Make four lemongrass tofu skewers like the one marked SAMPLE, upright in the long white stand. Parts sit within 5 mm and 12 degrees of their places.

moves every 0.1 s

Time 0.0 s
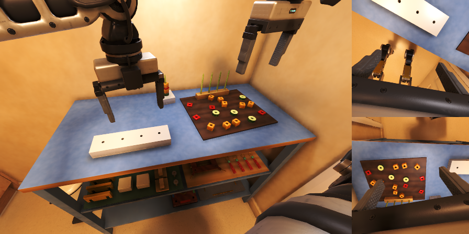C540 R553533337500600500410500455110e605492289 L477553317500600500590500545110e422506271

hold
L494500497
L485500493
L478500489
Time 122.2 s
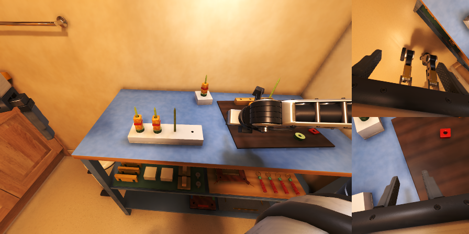C540 R562592350509574566599500486046e618531286 L424553291500600500590500545110e383513233

R552503489500502500500e518494442
R552502488499503500500
R552501487499503500500
R552500487498502500500
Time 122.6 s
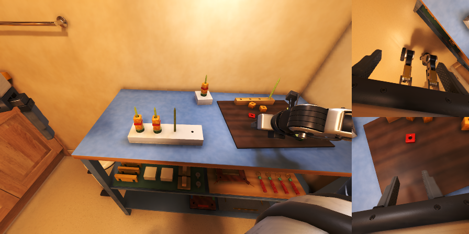C540 R585593345512575565598500482046e624527261 L424553291500600500590500545110e383513233

R552498489497502500500
R552498492497503500500
R552499496497502501500
R552501500498501501500
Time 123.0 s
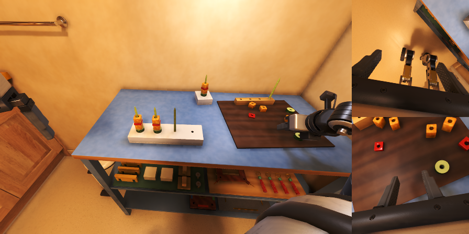C540 R609592342512578561598501479046e623519247 L424553291500600500590500545110e383513233

R550503504498501500500e498489499
R542506507e500494506
R530509507e500495512
R517508505e501500508
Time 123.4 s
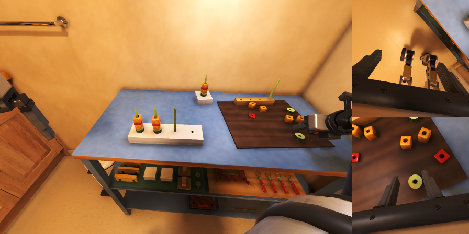C540 R625595344513579560598500479046e622515249 L424553290500600500590500545110e383513233

R506503502e501502502
Re500500501
R500500499500501500500
hold
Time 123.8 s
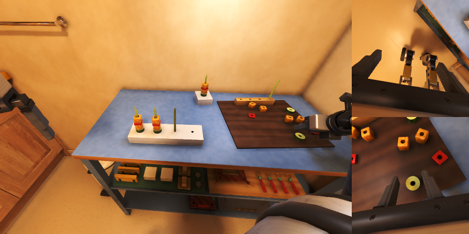C540 R626596345513579560598500478046e623516249 L424553291500600500590500545110e383513233

R500500500
R500505500500500500495
R500514500
R500519500
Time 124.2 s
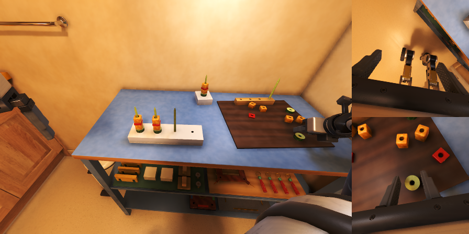C540 R626600345513579560598500478041e623517250 L424553291500600500590500545110e383513233

R500518500
R500513500
hold
R500501499
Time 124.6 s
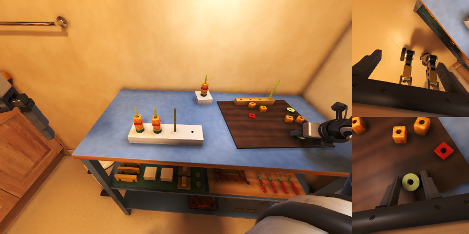C540 R626604345513579560598500478041e624521252 L424553291500600500590500545110e383513233

hold
R500500500
R500500500500500500497
R500500500500500500496
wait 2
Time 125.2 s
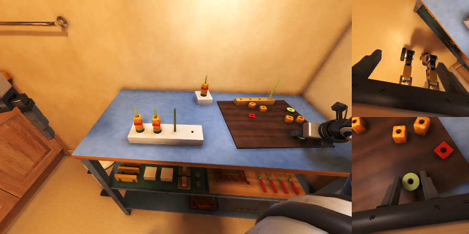C540 R626604345513579560598500478037e624521252 L424553291500600500590500545110e383513233

hold
R500500500500500500497
hold
hold
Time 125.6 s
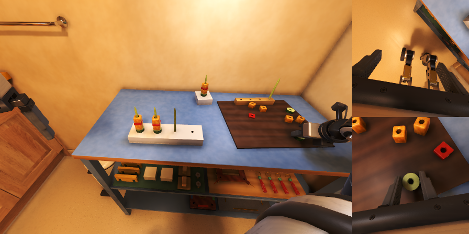C540 R626604345513579560598500478034e624521252 L424553291500600500590500545110e383513233

R498494500
R494484500
R484476501
R471471502
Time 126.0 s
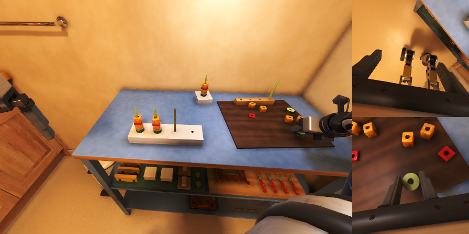C540 R621596345513579560598500478034e623518250 L424553291500600500590500545110e383513233

R461471503500499500500
R455475504500498500500
R453479507500498500500
R452482510500498500500
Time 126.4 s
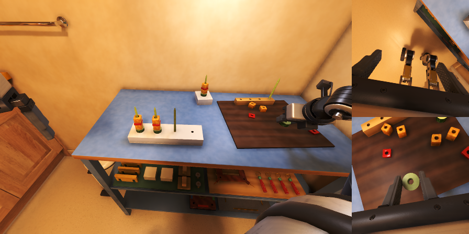C540 R601585347512579560598500480034e623518251 L424553291500600500590500545110e383513233

R452483512500497500500
R452484513500497500500
R452486514500498500500
R452487515500497500500
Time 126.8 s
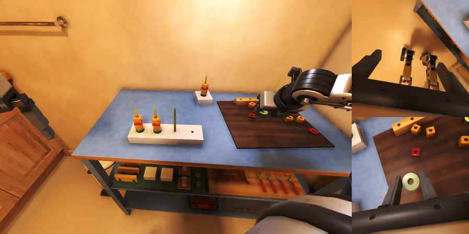C540 R579578353510579561599500484034e623522266 L424553291500600500590500545110e383513233

R451488514500497500500
R450489512500497501500
R450489508500497501500
R450489503500497500500
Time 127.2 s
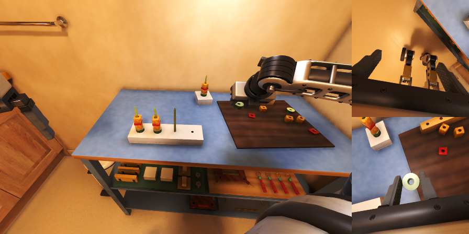C540 R557573357507579561599500489034e618529287 L424553291500600500590500545110e383513233

R449490498
R449491494500498500500
R450492490500497500500
R451492486500497500500e461506540
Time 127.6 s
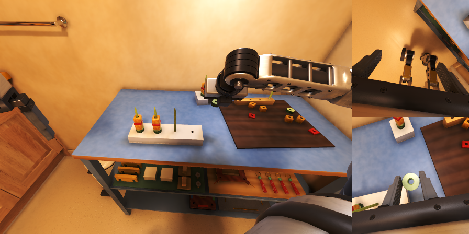C540 R534569353505579561600500492034e605535307 L424553291500600500590500545110e383513233

R451493485500498500500
R450493486500498500500
R450494488
R451495492500499501500e451492526
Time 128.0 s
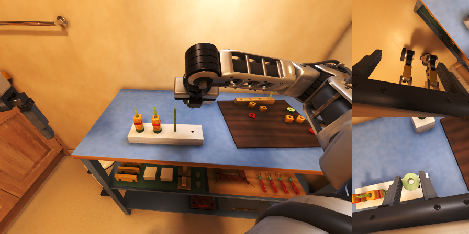C540 R512566348503579561600500495034e584536323 L424552291500600500590500545110e383512233

R458497496e460481518
R468498499500499500500e469483512
R480500500e481489506 Le499497499
hold
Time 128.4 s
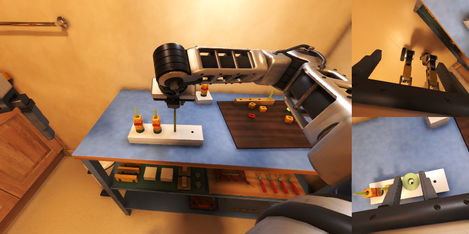C540 R500566347503579561600500495034e569530328 L424553291500600500590500545110e383513233

R499500500
hold
hold
R500507500
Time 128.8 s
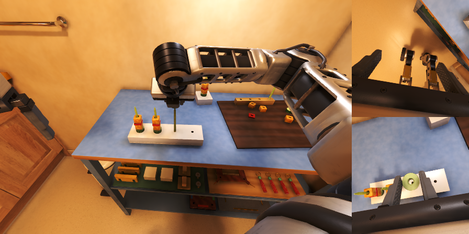C540 R500566347502579561600500496034e569530328 L424553291500600500590500545110e383513233

R500515500
R500524500
R500531500
R500537500
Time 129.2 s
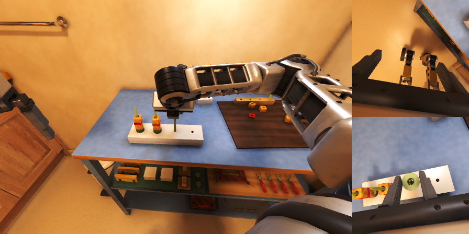C540 R500578347503579561600500496034e569535328 L424553291500600500590500545110e383513233

R500539500
R500538499
R500534499e499511499
R500526500e498508499
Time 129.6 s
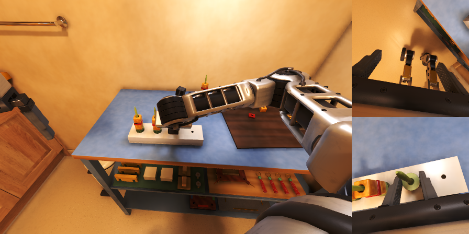C540 R500594347503579561600500496034e569542328 L424553291500600500590500545110e383513233

R500516500
R500508500
hold
R500500500
hold
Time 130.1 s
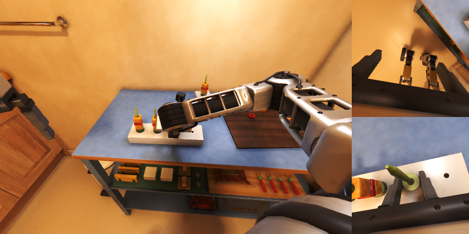C540 R500597347502579561600500496034e569544327 L424553291500600500590500545110e383513233

R500500500500500500512
hold
hold
hold
R500499498
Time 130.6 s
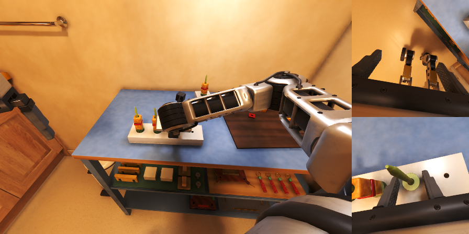C540 R500597347502579561600500496046e569544327 L424553291500600500590500545110e383513233

R500494489
R502489480
R512483476
R525479478
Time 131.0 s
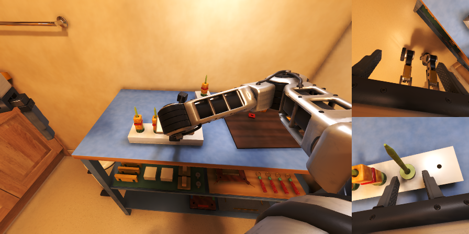C540 R502592340502579561600500496046e570543327 L424553291500600500590500545110e383513233

R537482493
R546488509
R549493519
R548496522500501500500
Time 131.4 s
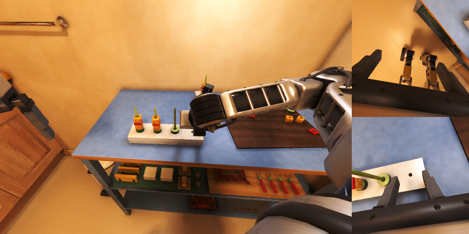C540 R521586341502579561600500496046e591538318 L424553291500600500590500545110e383513233

R547498523500502499500
R547497524500502499500
R547496524500502500500
R548496523500503500500
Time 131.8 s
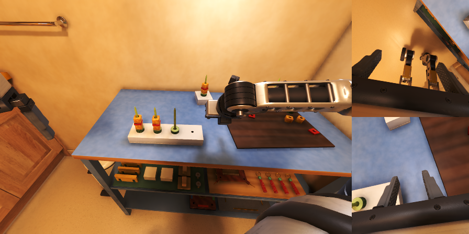C540 R542585352504579561600500493046e610534301 L424553291500600500590500545110e383513233

R548497523500504500500
R548498523500503500500
R548499523500503500500
R548499523501504500500e510498479
